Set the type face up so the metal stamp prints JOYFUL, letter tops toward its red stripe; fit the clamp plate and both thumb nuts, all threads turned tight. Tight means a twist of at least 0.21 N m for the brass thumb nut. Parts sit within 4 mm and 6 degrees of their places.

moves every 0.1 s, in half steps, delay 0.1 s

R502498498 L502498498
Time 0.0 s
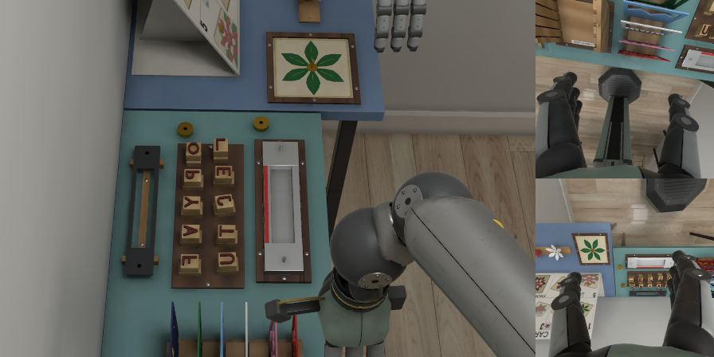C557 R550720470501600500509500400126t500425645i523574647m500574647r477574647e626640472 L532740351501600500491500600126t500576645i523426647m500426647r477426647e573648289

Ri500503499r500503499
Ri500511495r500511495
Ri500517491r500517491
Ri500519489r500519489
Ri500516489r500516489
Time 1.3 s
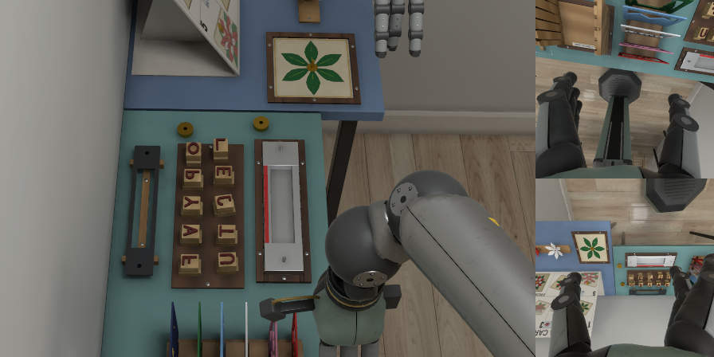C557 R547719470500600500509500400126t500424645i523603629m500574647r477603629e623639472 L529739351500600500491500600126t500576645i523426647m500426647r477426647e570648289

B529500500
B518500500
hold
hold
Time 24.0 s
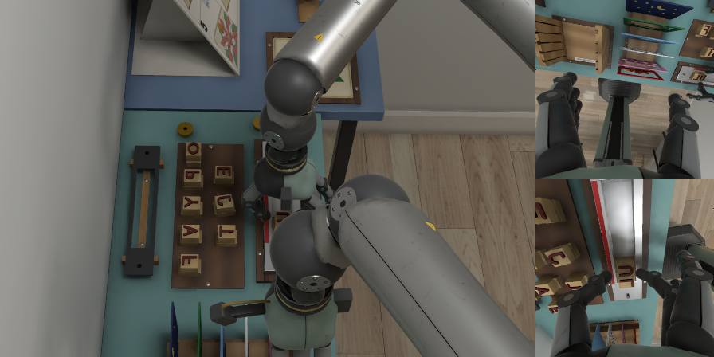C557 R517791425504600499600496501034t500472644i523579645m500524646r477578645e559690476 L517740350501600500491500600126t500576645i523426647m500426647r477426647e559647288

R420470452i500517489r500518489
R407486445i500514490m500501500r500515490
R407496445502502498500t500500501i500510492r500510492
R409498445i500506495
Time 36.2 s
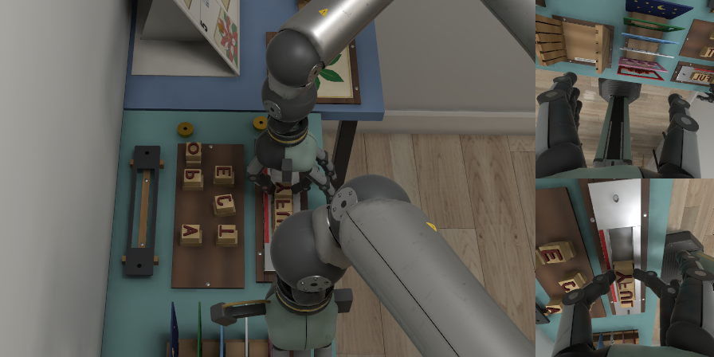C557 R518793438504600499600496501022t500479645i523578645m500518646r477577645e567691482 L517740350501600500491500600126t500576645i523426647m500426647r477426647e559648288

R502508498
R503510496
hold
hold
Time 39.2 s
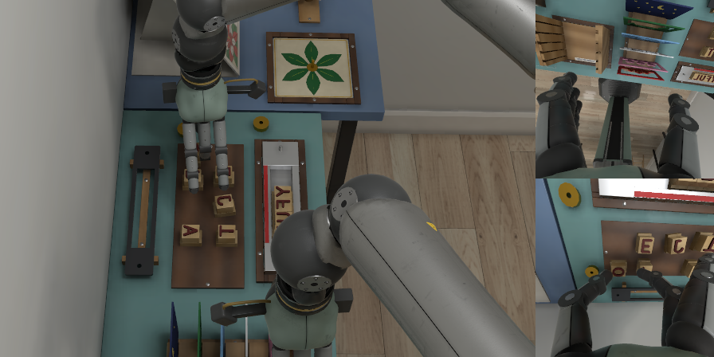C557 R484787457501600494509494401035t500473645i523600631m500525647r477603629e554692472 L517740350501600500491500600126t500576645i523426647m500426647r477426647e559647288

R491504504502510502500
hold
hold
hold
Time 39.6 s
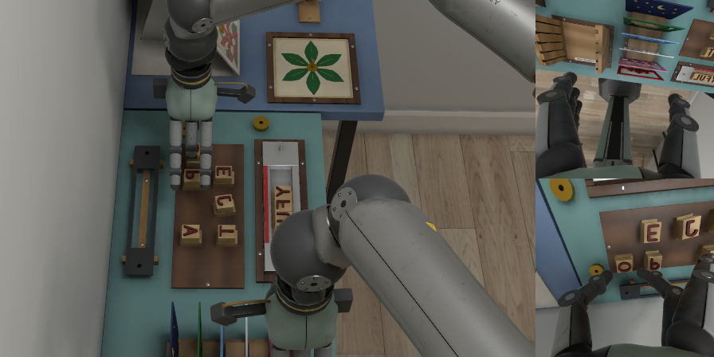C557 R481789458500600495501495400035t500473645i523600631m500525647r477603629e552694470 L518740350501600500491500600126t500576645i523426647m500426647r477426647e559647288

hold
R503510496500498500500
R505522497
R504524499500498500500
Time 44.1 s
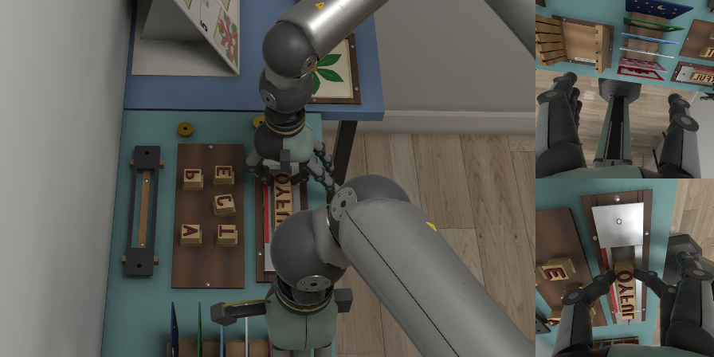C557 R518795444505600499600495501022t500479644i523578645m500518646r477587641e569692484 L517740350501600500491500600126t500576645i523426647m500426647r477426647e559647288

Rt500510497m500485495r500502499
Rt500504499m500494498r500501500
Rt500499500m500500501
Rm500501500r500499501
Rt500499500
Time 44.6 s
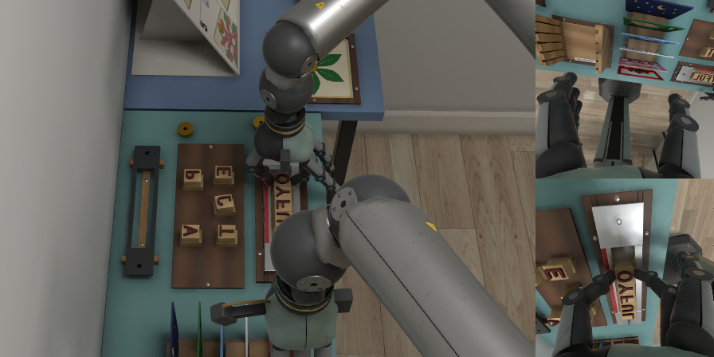C557 R518795444505600499600495501024t500478645i523578645m500520647r477587641e569692484 L517740350501600500491500600126t500576645i523426647m500426647r477426647e559647288

Rt500499500m500500499
Rt500498500m500502500
Rt500496500m500504500
hold
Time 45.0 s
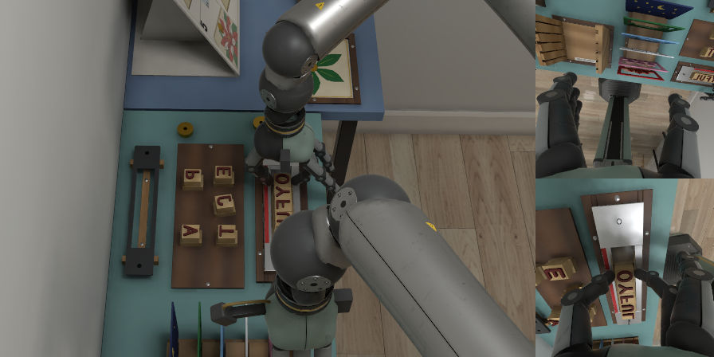C557 R518795444505600499600495501027t500477645i523578645m500521647r477586642e569692484 L517740350501600500491500600126t500576645i523426647m500426647r477426647e559647288

Ri500511494m500503500r500507495
R502496498i500514492r500508494
R498476498500502500500i500517490r500508494
R493452495500508500500i500513491r500510493
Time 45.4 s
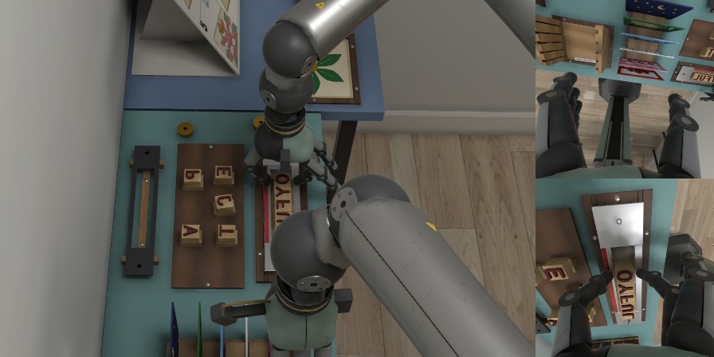C557 R518795444505600499600495501034t500474645i523586641m500525647r477591639e569692484 L517740350501600500491500600126t500576645i523426647m500426647r477426647e559647288

R486452489500536500500i500510492r500509493
R478470486500568500500
R476486487500584500500i500506495e482494486
R478492488500590500500
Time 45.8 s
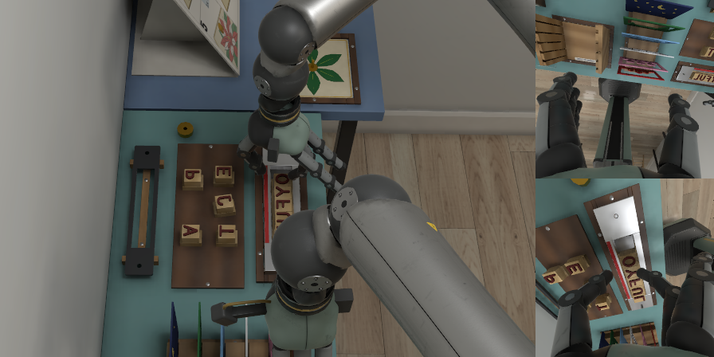C557 R514787442504600498597495474034t500473645i523597634m500525647r477601631e568691483 L518740350501600500491500600126t500576645i523426647m500426647r477426647e559647288

R480494488500590500500r500501499
R484496489500588500500
R484496489498590500500
R483496491498588502500e489502492
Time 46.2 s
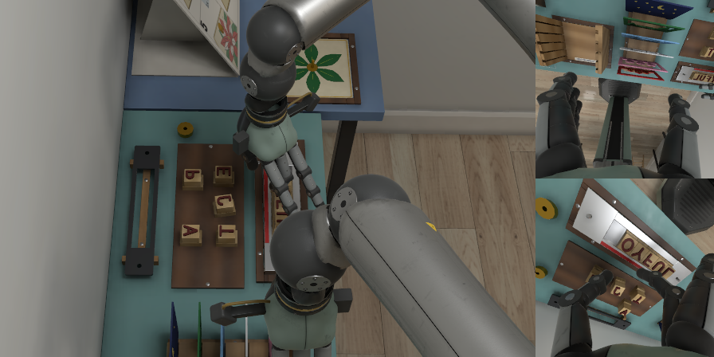C557 R509786440503600496559495419034t500473645i523602630m500525647r477602630e566691481 L517740350501600500491500600126t500576645i523426647m500426647r477426647e559648288

R483498491500588502500r500502498e489500492
R484498489500590500500e487502491
R486498489498590500500
R484496489498588500500
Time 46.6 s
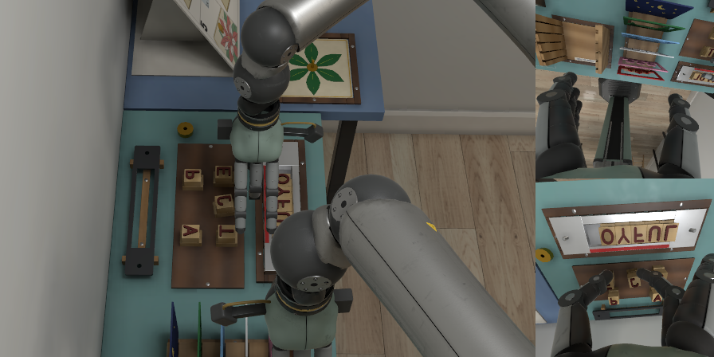C557 R505786438499600495496495400034t500473645i523602629m500525647r477601631e564692480 L517740350501600500491500600126t500576645i523426647m500426647r477426647e559648288

R484498489500588500500
R482498488500588500500
R480500488498588502500e481502484
R478500486500590502500e476496479
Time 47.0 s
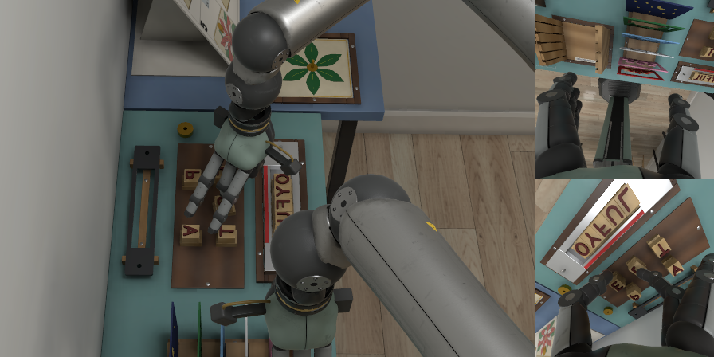C557 R501786436497600496434495425034t500473645i523602629m500525647r477601631e561693479 L517740350501600500491500600126t500576645i523426647m500426647r477426647e559648288

R478506486500578500500e472488474
R480516488498564500500e476494477
R485512491500542502500e483504484
hold
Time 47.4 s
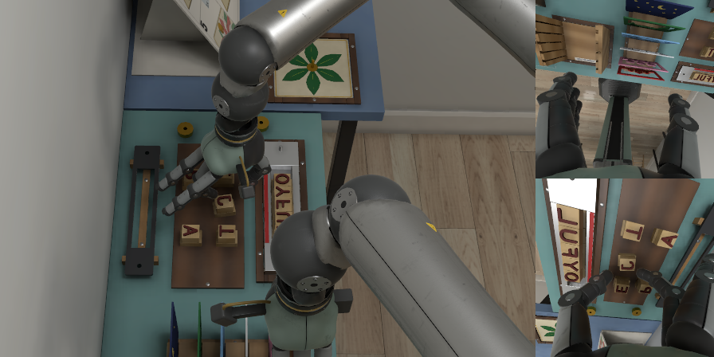C557 R496788433495600498404495474034t500473645i523602629m500525647r477601631e556692474 L517740350501600500491500600126t500576645i523426647m500426647r477426647e559648288

hold
hold
hold
R502498498500500500500
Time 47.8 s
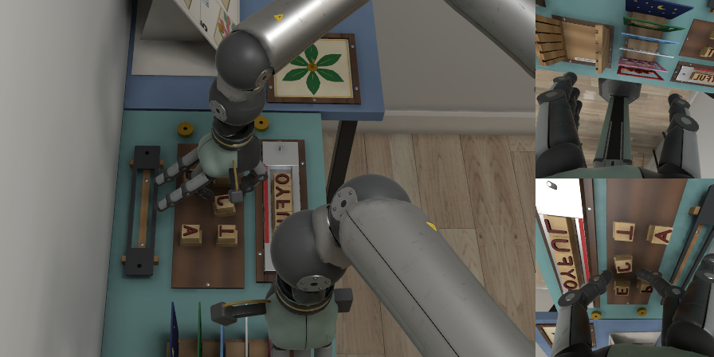C557 R495789433495600499402494481034t500473645i523602629m500525647r477601631e556692474 L517740350501600500491500600126t500576645i523426647m500426647r477426647e559647288

R503502496
R503512496
R505522497
R502524498
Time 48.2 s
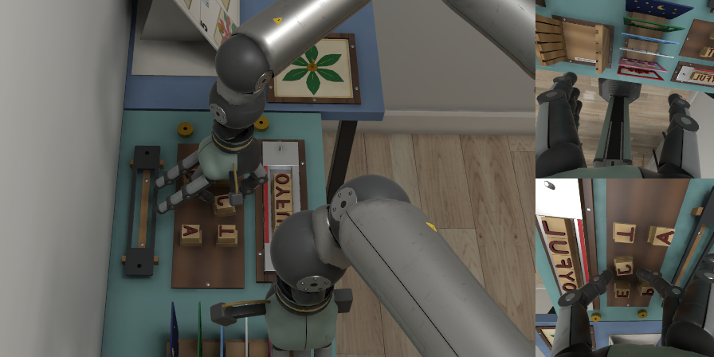C557 R495791433495600499402495481034t500473645i523602629m500525647r477601631e555693473 L517740350501600500491500600126t500576645i523426647m500426647r477426647e559647288

R502520498500500500500
R502514498
R502506498t500502500m500497500r500502498
Rt500505500m500495500
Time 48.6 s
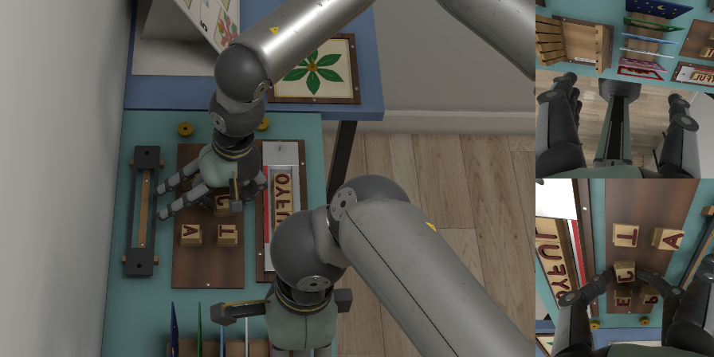C557 R495795433495600499402495481034t500473645i523602629m500525647r477601631e555695473 L517740350501600500491500600126t500576645i523426647m500426647r477426647e559647288

R502498498m500495500
Rt500505500m500495500r500502498
Rt500502500m500496499
Rt500508497i500498501m500486495r500500499
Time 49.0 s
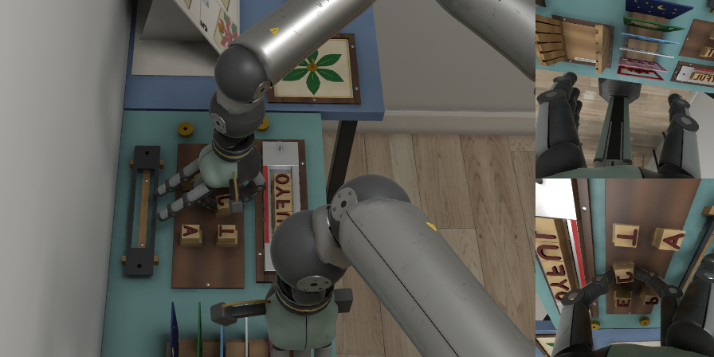C557 R495796433495600499402495481025t500478645i523602629m500520647r477600631e555695473 L517740350501600500491500600126t500576645i523426647m500426647r477426647e559647288

Rt500515494i500495504m500476489r500497502
Rt500517493i500494505m500476489r500495504
R502486498t500516494i500494505m500477490r500495504
R502460498i500494505r500496503
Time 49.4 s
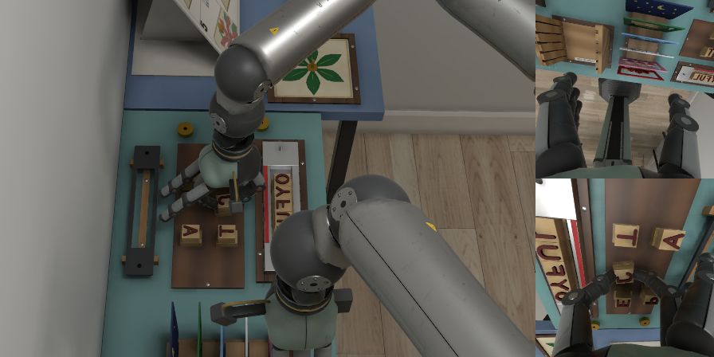C557 R495795433495600499402495481021t500479644i523597633m500518646r477593637e555695473 L517740350501600500491500600126t500576645i523426647m500426647r477426647e559647288

R508442502500490500500i500493505
R518446512500462500500i500493504r500498501
R525462519500436500500i500494504r500498501e523480517
R527478520502422500500i500493504e523484517
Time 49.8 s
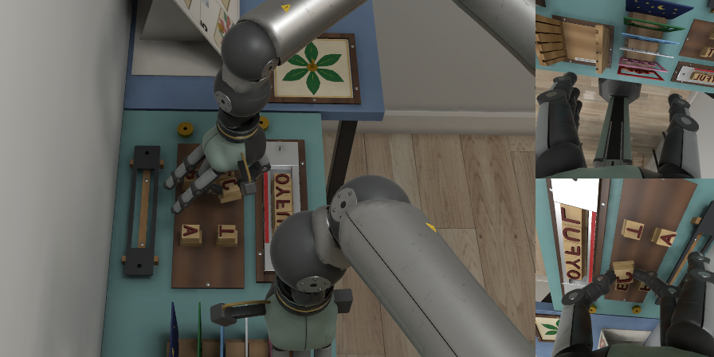C557 R497785434495600498407494463021t500479644i523589640m500518646r477589640e558692476 L517740350501600500491500600126t500576645i523426647m500426647r477426647e559647288

R527490520502416500500i500493504r500496502e520492514
R525496517500416498500
R522496514500414498500i500496502r500495503
R522498514502412498500i500497501r500495503
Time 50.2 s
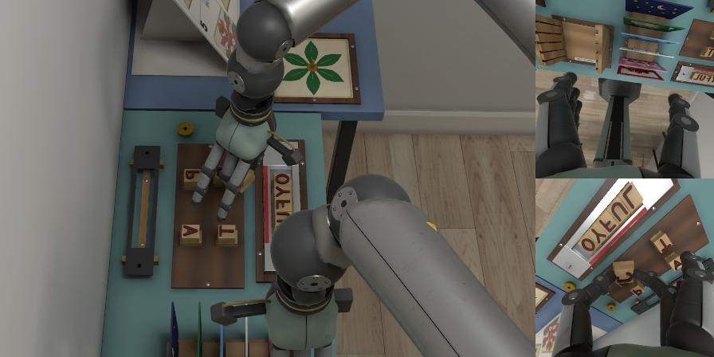C557 R502783439497600495447494415021t500479644i523582643m500518646r477586641e563690480 L517740350501600500491500600126t500576645i523426647m500426647r477426647e559648288

R522498514502414500500
R522498514500414500500i500498501r500498501e507492503
R522498514500416500500e507490503
R520496514502414500500e506494503
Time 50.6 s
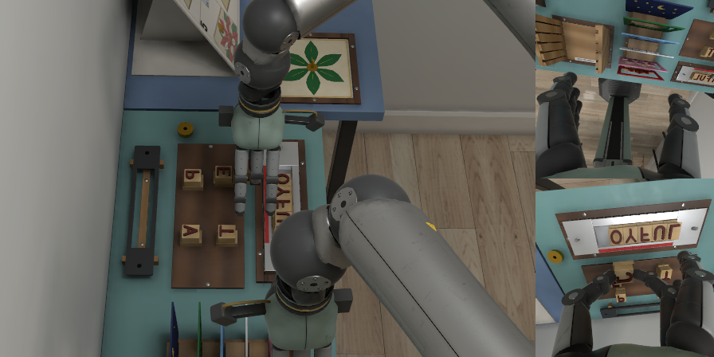C557 R507783442501600494510494401021t500479644i523579645m500518646r477582644e566689482 L517740350501600500491500600126t500576645i523426647m500426647r477426647e559648288

R520498514502414500500e506496503
R522498514502414500500e507492503
R524500515502416500500i500499500r500499500
R524500515500414500500
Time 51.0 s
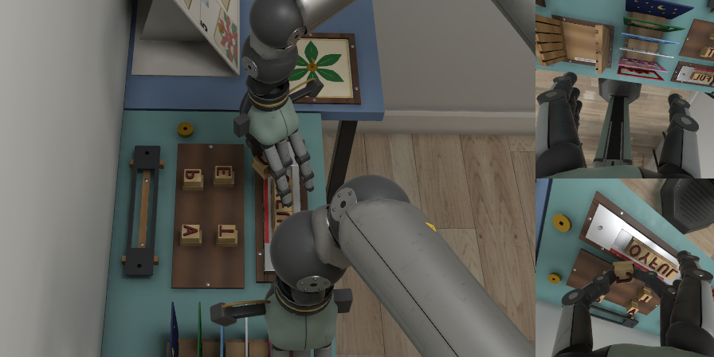C557 R511783446503600496568495427021t500479644i523579645m500518646r477581644e569688483 L517740350501600500491500600126t500576645i523426647m500426647r477426647e559648288

R523504517500414498500
R525510517502414500500r500497501
R524520515502424500500
R518532510500448500500e502506502
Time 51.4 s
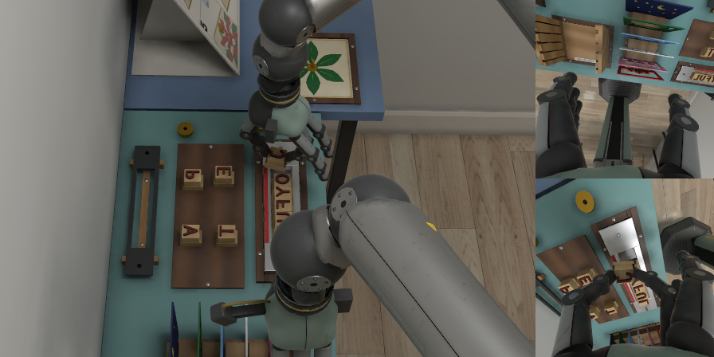C557 R516785450505600499598495482021t500479644i523578645m500518646r477579645e572689485 L517740350501600500491500600126t500576645i523426647m500426647r477426647e559648288

R511534506500470500500e494504497
R506520501
hold
hold
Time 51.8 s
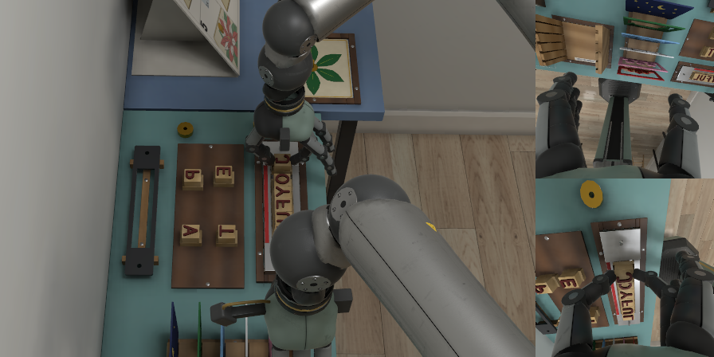C557 R518791451506600500600494501021t500479644i523578645m500518646r477578645e572690485 L517740350501600500491500600126t500576645i523426647m500426647r477426647e559648288

hold
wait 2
R501500496500498500500
R501504494
R503508494500498500500
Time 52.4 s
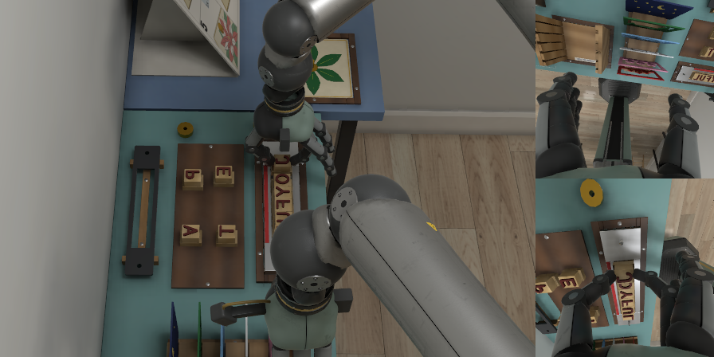C557 R518791451506600500600494502021t500479644i523578645m500518646r477578645e572690485 L517740350501600500491500600126t500576645i523426647m500426647r477426647e559648288

R503508496
R502508498
R502508498
R502510498
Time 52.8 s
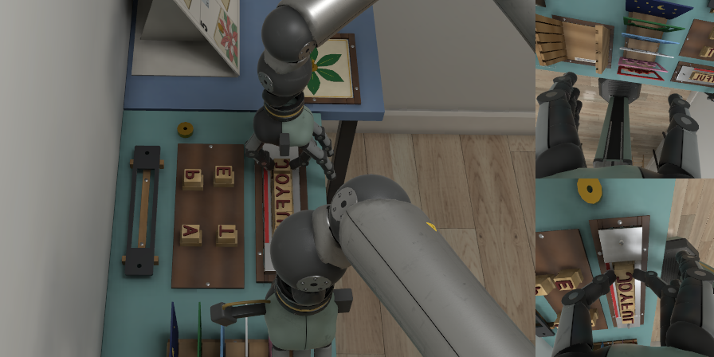C557 R518794450506600500600494502021t500479644i523578645m500518646r477578645e571690485 L517740350501600500491500600126t500576645i523426647m500426647r477426647e559648288

R502506498
hold
hold
Rt500511496m500484494
Rt500503499m500495499
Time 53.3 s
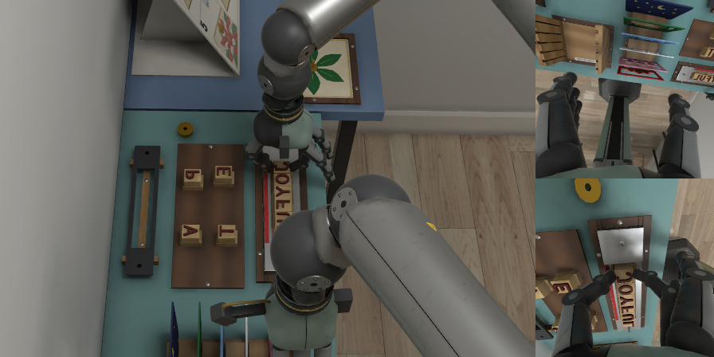C557 R518795450506600500600494502021t500479644i523578645m500518646r477578645e571691485 L517740350501600500491500600126t500576645i523426647m500426647r477426647e559648288

Rt500499500m500501500
hold
Rt500499500
Rt500499500m500500499
